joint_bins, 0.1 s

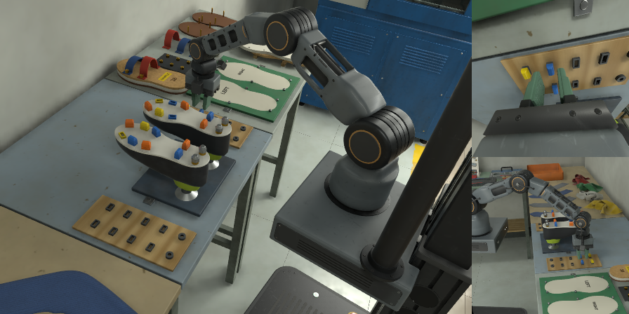R joints 13 60 67 0 54 -114, 625 -132 58, 0 0 -100, -98 -19 0, 26. Torso joints 546. Base. Camera -41 811 830, 36 -67 -65, -83 -55 10

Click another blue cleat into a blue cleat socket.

128 130 129 128 125 128 71 128 128 128 128
